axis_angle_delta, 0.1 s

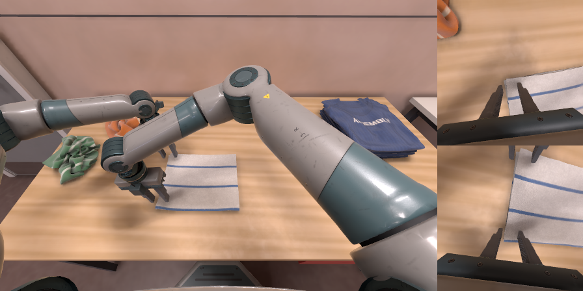R 391 212 836, 0 -12 -99, -1 -99 12, 43. L 584 209 837, -1 -12 -99, 0 -99 12, 40. Base. Head 0 50. Camera 133 3 1439, 64 0 -77, 0 -100 0

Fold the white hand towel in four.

right position: -0.1 -0.2 -1.0
left position: 0.1 -0.2 -1.1; rotation: -0.14 -0.99 -0.09 0.2
